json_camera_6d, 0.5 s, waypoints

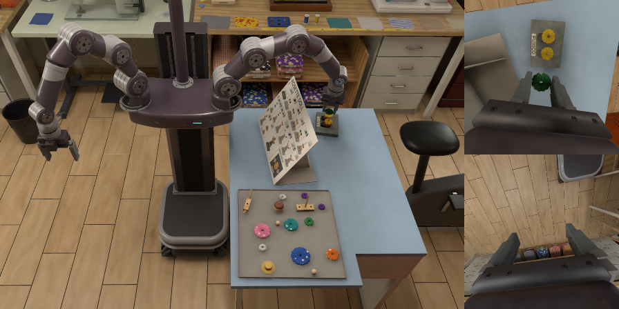R -642 8 1483, -1 66 75, 100 0 2, 94. L 446 -207 1794, 4 52 85, 95 23 -18, 38. Base. Camera 1374, 1 -66 -75
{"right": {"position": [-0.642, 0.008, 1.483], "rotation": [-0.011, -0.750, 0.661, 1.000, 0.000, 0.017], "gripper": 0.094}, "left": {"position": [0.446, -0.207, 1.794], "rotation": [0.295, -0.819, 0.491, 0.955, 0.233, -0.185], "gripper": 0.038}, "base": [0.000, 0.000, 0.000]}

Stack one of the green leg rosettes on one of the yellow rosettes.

{"right": {"position": [-0.642, 0.008, 1.483], "rotation": [-0.011, -0.750, 0.661, 1.000, 0.001, 0.017], "gripper": 0.094}, "left": {"position": [0.468, -0.227, 1.883], "rotation": [0.173, -0.851, 0.495, 0.985, 0.137, -0.109], "gripper": 0.029}, "base": [0.000, 0.000, 0.000]}
